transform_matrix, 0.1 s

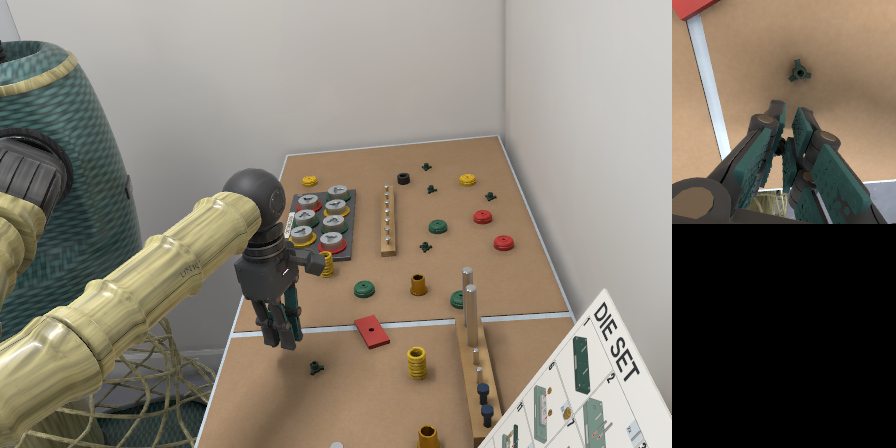R 436 -397 60, 0 -1 -100, -59 -81 1, 10. Base. Camera 447 -1187 676, 10 87 -49, 97 -19 -13
matrix: 0.806 -0.592 0.000 0.436 -0.592 -0.806 -0.010 -0.397 0.006 0.009 -1.000 0.060; gripper: 0.010
base: 0.000 0.000 0.000

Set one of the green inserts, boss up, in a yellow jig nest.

matrix: 0.843 -0.538 0.002 0.448 -0.538 -0.843 0.000 -0.359 0.002 0.000 -1.000 0.071; gripper: 0.000
base: 0.000 0.000 -0.001
